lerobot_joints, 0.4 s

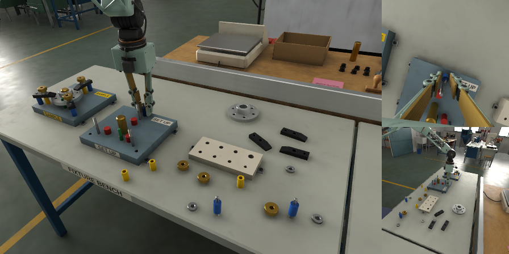R joints -24 58 68 0 54 12, 927 401 63, 0 0 -100, 22 -98 0, 29. Torso joints 159. Base. Camera 287 -204 579, 69 43 -58, 50 -86 -5
{"j1.pos": -24.1, "j2.pos": 58.1, "j3.pos": 68.1, "j4.pos": 0.1, "j5.pos": 53.7, "j6.pos": 11.5, "grip.pos": 16, "t1.pos": 158.6, "forward.pos": 0.0, "left.pos": 0.0, "turn_left.pos": 0.0}

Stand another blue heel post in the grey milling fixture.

{"j1.pos": -23.9, "j2.pos": 55.1, "j3.pos": 67.3, "j4.pos": 0.1, "j5.pos": 57.5, "j6.pos": 11.4, "grip.pos": 16, "t1.pos": 158.7, "forward.pos": 0.1, "left.pos": 0.2, "turn_left.pos": 0.0}
